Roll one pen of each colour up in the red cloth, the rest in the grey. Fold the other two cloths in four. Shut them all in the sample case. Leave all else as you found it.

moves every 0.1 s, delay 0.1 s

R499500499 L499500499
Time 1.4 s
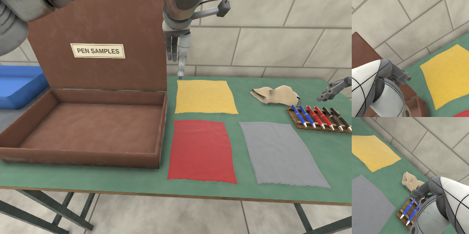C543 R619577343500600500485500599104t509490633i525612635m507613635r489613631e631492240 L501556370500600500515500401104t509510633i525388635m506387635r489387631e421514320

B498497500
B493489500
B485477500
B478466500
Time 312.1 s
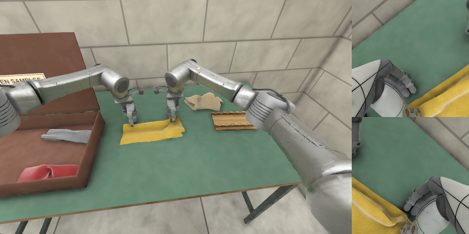C543 R493634393509593464478537590031t514525634i526572635m507573635r489543570e569579343 L446634384508593464520463409034t514475634i525426635m507424635r489457570e391560314

R500500503506500502500 L500500503506500501500i500498500m500501500
R500500502506500501500 L500500503506500501500
R500500502506500501500 L500499503506500501500
R500499503506500501500 L500499502506500501500i500501500
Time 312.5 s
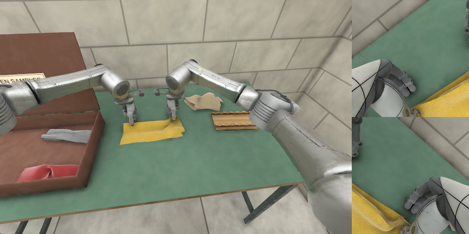C543 R493634395507596472477529593035t514525634i526576635m507576635r489543571e571580342 L446634386507596472521471407036t514475634i525423635m507424635r489457571e390560313

R500499503506500501500 L499499502506500502500
R500499502506500502500 L500500502506500502500
R500498502506500502500 L500498503507500501500
R500493502506500501500e504502499 L500492502507500501500
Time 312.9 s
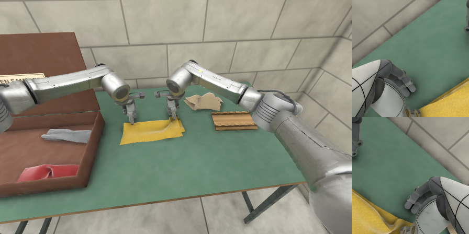C543 R493634397505598480477520595035t514525634i526576635m507576635r489543571e574580342 L445634388504598480521480404035t514475634i525423635m507424635r489457571e389559313

R501488502506500501500 L500487500506500501500
R504483500506500501500 L500485498506500501500
R507480498507500501500 L501484496505500501500
R509480495506500501500 L501485494504500501500
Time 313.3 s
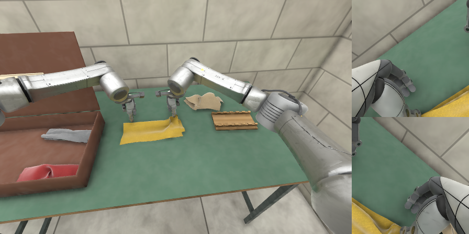C543 R493629398503599489477511597035t514525634i526576635m507576635r489543571e577579341 L445629389503599490521489403035t514475634i525424635m507424635r489457571e386555311

R510481494505500501500 L501485493504500501500
R510483494504500501500 L501486493504500501500
R508486495504500501500 L501486493504500501500
R506490496 L501486492504500501500
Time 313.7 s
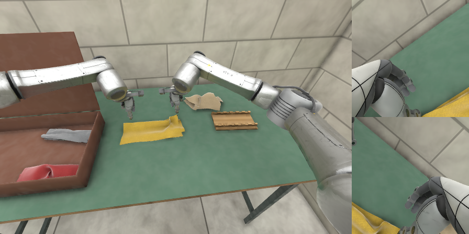C543 R497621397501600497476503597035t514525634i526576635m507576635r489543571e584575341 L445623387501600496522496402035t514475634i525424635m507424635r489457571e384551310

R504494497501500500500 L501487493503500501500
R502497498501500500500 L501493496
hold
hold
